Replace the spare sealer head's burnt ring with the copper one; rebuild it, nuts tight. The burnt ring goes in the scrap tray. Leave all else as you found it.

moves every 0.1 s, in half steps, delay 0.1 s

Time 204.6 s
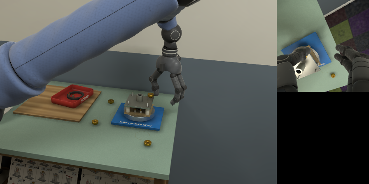C525 R533625511500600500575500434072t500453675i515548678m485548678e524504407

R449500478t500496501
R451500501t500494502e505508503
R462500522t500491502
R485502538t500491502
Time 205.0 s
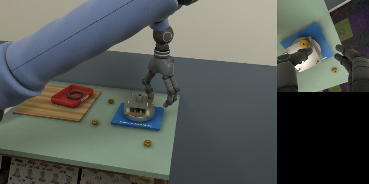C525 R525625506500600500576500435068t500458675i515548678m485548678e524503402

R511502545t500491501
R538502537
R551504522
R548502497t500505500
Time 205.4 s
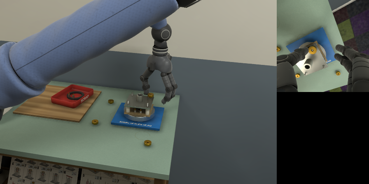C525 R526625514500600500576500435082t500443677i515547678m485548678e525505410

R534500477t500507500
R509498462t500509500
R485500454t500508499
R457500458t500506499
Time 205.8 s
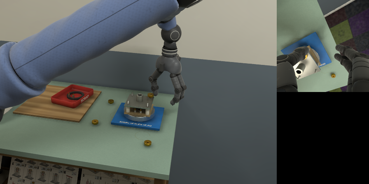C525 R534626512500600500575500434078t500447677i515547678m485548678e524505407

R442500473
R447500500t500496501
R462502522t500493501
R487502537t500492501
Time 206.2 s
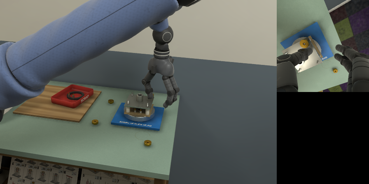C525 R525625506501600500575500434067t500458676i515547678m485548678e524503402

R511502545t500491501
R538502539t500494501
R552504524
R549502499t500505500
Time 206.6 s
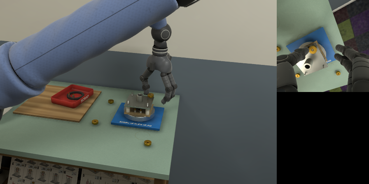C525 R526625514500600500576500435081t500444677i515547678m485548678e525505410

R536500477t500507500
R511498461t500509500
R483500454t500508499
R457500460t500505499
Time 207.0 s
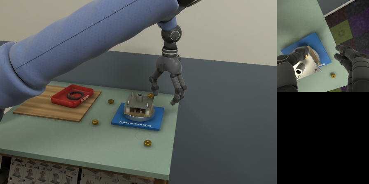C525 R534626512500600500575500434076t500449677i515547678m485548678e524504407

R444498476t500499500
R449500500t500495501e505508503
R462502522t500492501
R487502537t500492501
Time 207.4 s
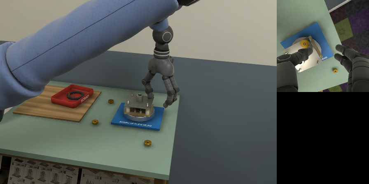C525 R525625506501600500575500434067t500458676i515547678m485548678e524504402

R507502544t500492501
R507502537t500494500
R494504524t500499500
R490500510t500501500
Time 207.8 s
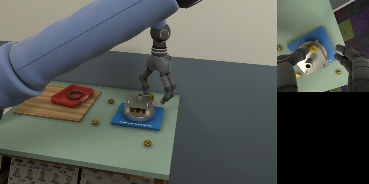C525 R524626514500600500576500435078t500448677i515547678m485548678e525506409

Rt500503500
hold
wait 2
Rt500501500
R514500499
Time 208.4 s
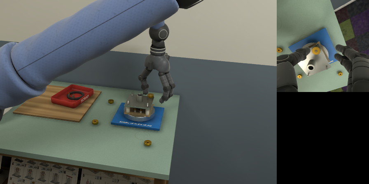C525 R523626516500600500576500435075t500450677i515547678m485548678e525506411

R545500499
R558500493
R549500478
R526500464t500505500
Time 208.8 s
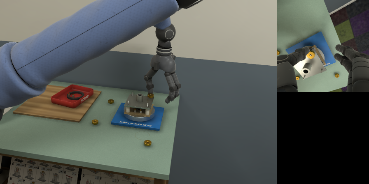C525 R530626516500600500576500435078t500447677i515547678m485548678e525506411

R495498456t500505500
R469498457t500504500
R449500469
R445500491t500497500
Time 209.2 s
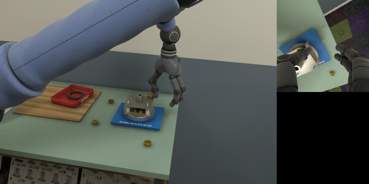C525 R531626508500600500575500434069t500456676i515547678m485548678e524504403

R454500513t500493500
R476500531t500491500
R502502542t500491500
R529502541t500493501
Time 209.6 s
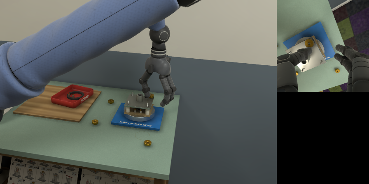C525 R523625509500600500576500435070t500455676i515547678m485548678e524504405

R549502529t500498501
R543502520t500503501
R516502519t500506500
R489500516t500506500
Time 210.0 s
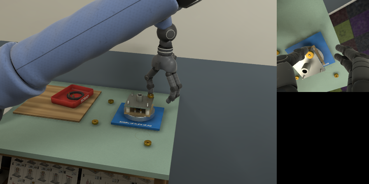C525 R530626516499600500576500435080t500445677i515547678m485548678e525506411

R469498508
R462500495e505508497
R464500481
R470498483
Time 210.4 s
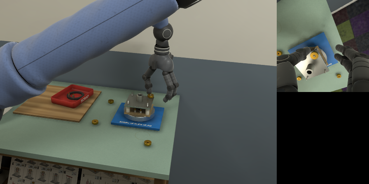C525 R526626518500600500576500435075t500451677i515547678m485548678e525506413

R475496499
R480498510500494500500t500507492i500492489m500490487
R482500514500486500500t500511486i500488483m500487482
R485502509500474500500t500512483i500488484m500488485
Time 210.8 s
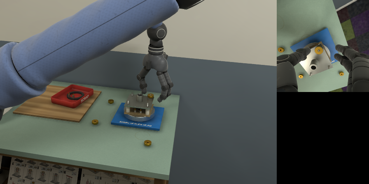C525 R520625517500600500577500436069t500453675i515544675m485544675e525506412

R489504506500460500500t500510489i500490492m500490493
R492508502500452500500i500489498m500490499
R494516499500446500500t500503499i500495500m500495500
R498520498500446500500t500503500i500495500m500495500
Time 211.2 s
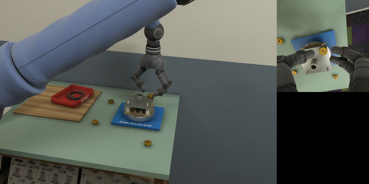C525 R518626519501600500591499459038t500468659i515529660m485528660e524504415

R500518498500450500500t500506501i500496500m500496500
R498514498500462502500t500507500i500496500
R497510496500474500500
R499506496502486500500t500499500
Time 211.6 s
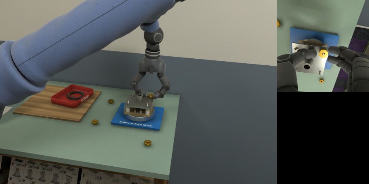C525 R518630519500600499600500494027t500473659i515523660m485523660e523503417

Rt500501499i500497499m500497499
Rt500501500i500499500m500499500
Rt500503499i500498499m500497499
Rt500502500i500501500m500501500
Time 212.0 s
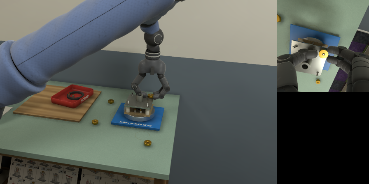C525 R518631519500600500600500500023t500475658i515521660m485521660e523503417

Rt500508500i500495500m500495500
Rt500504500
Rt500499500
Rt500503498i500497498m500498498
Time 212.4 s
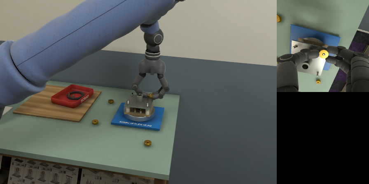C525 R518631519500600500600500500018t500478659i515519661m485518660e523503417

R498500498t500512493i500491495m500491495
Rt500520488i500485491m500485492
R498498498500506500500t500521487i500483490m500484491
R500498498500516500500t500521488i500483491m500483491
R500498500500534500500i500483492
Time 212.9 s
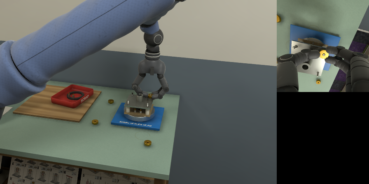C525 R518631519500600500600500499012t500482657i515517659m485516659e523503417

R500498500500556500500
R500498500500572500500
R500498500500582500500
R500498500500586500500
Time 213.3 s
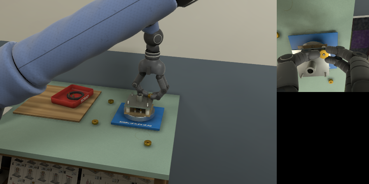C525 R518631519500600500592500462012t500482658i515516659m485516659e525507416

R502498500500586500500
R502498500500584500500
R502498498500582500500t500519488i500485492m500484492e496494501
R502498498500574500500
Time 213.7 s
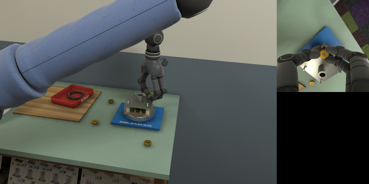C525 R518631520500600500551500414012t500482658i515516659m485516659e528513416

R502498498500562500500
R502498498502548500500
R500498498502532500500
R500498498500516500500t500510495i500493497m500492496
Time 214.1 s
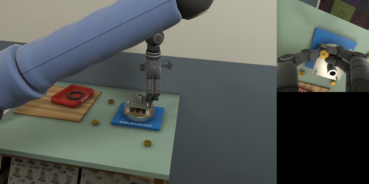C525 R518631520500600500506500400012t500482658i515516659m485516659e528513415

R500496498500506500500t500500499i500499500m500499500
R500496498500494500500t500499500i500501500m500501500
R500496498500480500500t500498499i500502499m500502499
R498498498500456500500t500497499i500503499m500503499
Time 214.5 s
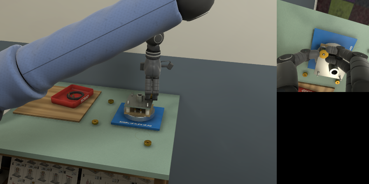C525 R518631520500600500501500400016t500479659i515517660m485518660e529513415

R495498497500428500500t500496500i500505500m500505500
R497500496500410500500i500506500m500505500
R497500496500404500500i500504500m500503500
R497500496500402500500i500501500m500501500
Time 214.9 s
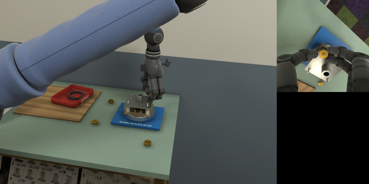C525 R518631519500600500547500412024t500476658i515522660m485523660e526508416

R495498497502402500500
R495500497502408500500
R497500496500420500500
R499502496500438500500
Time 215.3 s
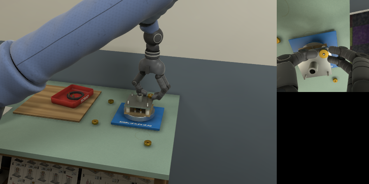C525 R518631519501600500594499465026t500475658i515523660m485524660e521501418

R500502498500458500500
R498500498500476502500t500507500i500494500m500494500
R498500498500490502500t500502500i500499500m500499500
Rt500508497i500495498m500494498
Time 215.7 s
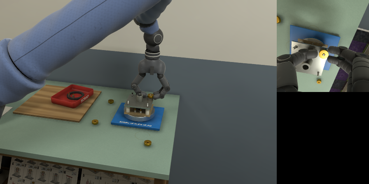C525 R518631519500600500600500499024t500476658i515522660m485523660e519498419

Rt500514492i500489495m500489495
Rt500521487i500483491m500483491
hold
Rt500520489i500485493m500484493
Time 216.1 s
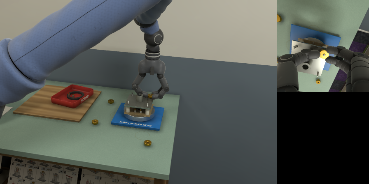C525 R518631519500600500600500501013t500482657i515517658m485518658e519498419

hold
hold
Rt500519488m500484492
hold
R502498498500506500500
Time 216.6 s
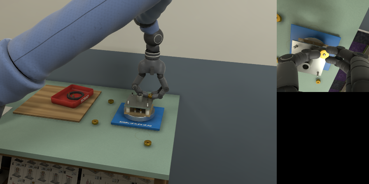C525 R518631519500600500600500501012t500482657i515517658m485517659e519498419

R502498498500516500500
R500498500502528500500
R500498500502540500500
R502498498500548500500
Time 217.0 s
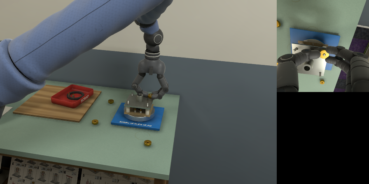C525 R518631519500600500599500487012t500482657i515517658m485517659e520499418

R502498498500550500500
R502498498500548500500
R502498498500548500500
R502498498500550500500
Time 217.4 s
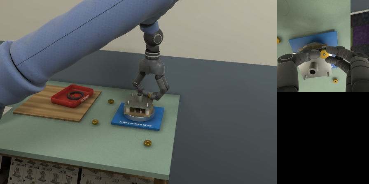C525 R518631519500600500589500454012t500482657i515517658m485518659e522502417

R502498498500550500500
R502498498500546500500
R502498498500534500500
R501498496500524500500
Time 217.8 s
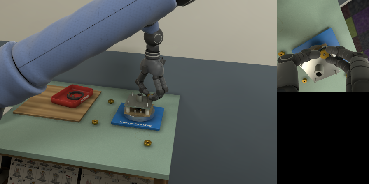C525 R518631520500600500570500429013t500482657i515516658m485518659e524505417

R498500498500500500500
hold
Rm500482490
hold
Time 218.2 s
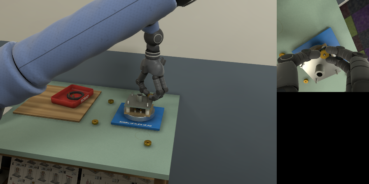C525 R518631520500600500570500428013t500482657i515516658m485518659e524506417

hold
Rt500518489i500487493m500484491
Rt500508496i500494498m500492497
Rt500499500i500500501m500499500
Rt500498500i500501500m500501500
Rt500498500i500503500m500502500
R497500496t500497499i500504499m500503499
R497500496m500503500
Rt500498500i500503500
Rt500499500i500502500m500501500
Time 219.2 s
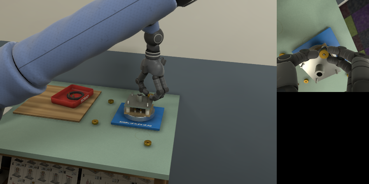C525 R518631520500600500569500428022t500477657i515521659m485522659e524506417

R498490498m500499500
R498474498t500499500m500501500
R498456498t500498501i500502501
R498446498t500497501
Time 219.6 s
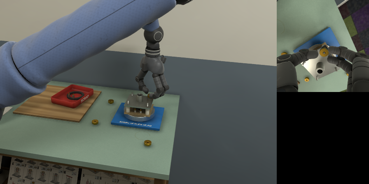C525 R518628520500600500569500427024t500476657i515523659m485523659e524505416

R488456492t500498501i500502501
R473476485
R448490476500498500500m500501500
R424496466
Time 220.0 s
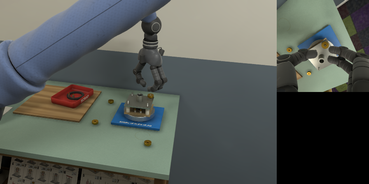C525 R514620518500600500569500427028t500474658i515524660m485524660e521500413

R406500457500498498500
R397504453498498498500
R393516452498498500500
R393534452
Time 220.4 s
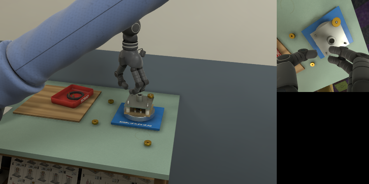C525 R494620509502600500570499429028t500474658i515524660m485525660e520498409

R393558452498498502500
R395576454498496500500
R406578459
R422572465
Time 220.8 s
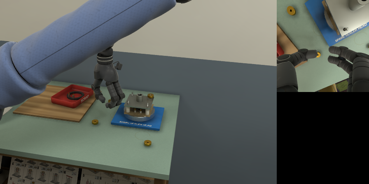C525 R471633499503600499571497430029t500474658i515524660m485525660e523503414

R442554473498500502500
R464536483
R482518491
R491506496
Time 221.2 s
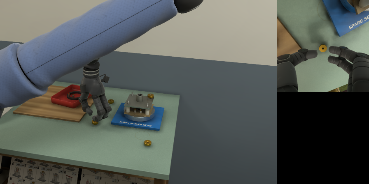C525 R461643494502600498571497430029t500474658i515524660m485525660e526511424

hold
hold
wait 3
R500502500
hold
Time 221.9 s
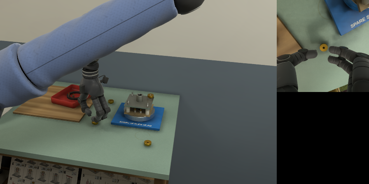C525 R460644494502600498571498430029t500474658i515524660m485525660e526511425

hold
hold
R500510502
R505520505500498500500
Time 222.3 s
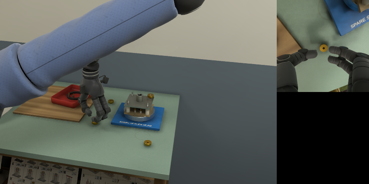C525 R460644495502600499571498430029t500474658i515524660m485525660e526512425

R505530505
R502532502t500505500i500496500m500496500
R500526500i500495500
R498516498t500505500i500495500m500496500
